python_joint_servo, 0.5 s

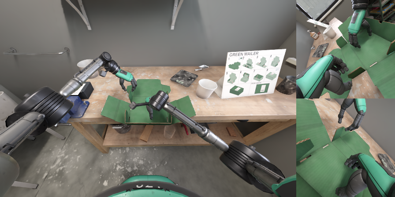R joints 33 21 -51 110 13 -85 45, 459 -11 29, -2 -1 -100, 98 18 -2, 72, tips 15 3 124, 21 89 126, 4 90 125, -12 91 122, -28 95 107. L joints 70 19 -52 44 90 -84 -76, 597 123 82, 0 -1 -100, 2 100 -1, 30, tips 15 -24 124, 21 -70 125, 4 -70 125, -12 -70 122, -28 -72 109. Torso joints 325. Base. Head 0 43. Camera 105 0 503, 70 0 -72, 0 -100 0
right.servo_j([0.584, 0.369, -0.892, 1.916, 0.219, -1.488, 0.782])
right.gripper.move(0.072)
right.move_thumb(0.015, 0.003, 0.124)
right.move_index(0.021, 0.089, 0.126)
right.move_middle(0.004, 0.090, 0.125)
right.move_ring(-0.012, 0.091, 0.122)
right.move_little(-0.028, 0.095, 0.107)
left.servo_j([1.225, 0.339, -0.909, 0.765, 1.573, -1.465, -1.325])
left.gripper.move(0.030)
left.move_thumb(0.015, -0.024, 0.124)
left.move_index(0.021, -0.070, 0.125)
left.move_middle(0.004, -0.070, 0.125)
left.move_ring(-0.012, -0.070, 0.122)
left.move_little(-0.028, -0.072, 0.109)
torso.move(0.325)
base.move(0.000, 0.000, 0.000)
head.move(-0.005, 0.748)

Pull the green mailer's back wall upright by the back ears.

right.servo_j([0.591, 0.345, -0.884, 1.898, 0.245, -1.524, 0.786])
right.gripper.move(0.057)
right.move_thumb(0.015, 0.009, 0.125)
right.move_index(0.022, 0.084, 0.126)
right.move_middle(0.004, 0.085, 0.125)
right.move_ring(-0.012, 0.085, 0.122)
right.move_little(-0.028, 0.086, 0.110)
left.servo_j([1.208, 0.322, -0.911, 0.742, 1.565, -1.444, -1.345])
left.move_ring(-0.012, -0.069, 0.122)
left.move_little(-0.027, -0.072, 0.109)
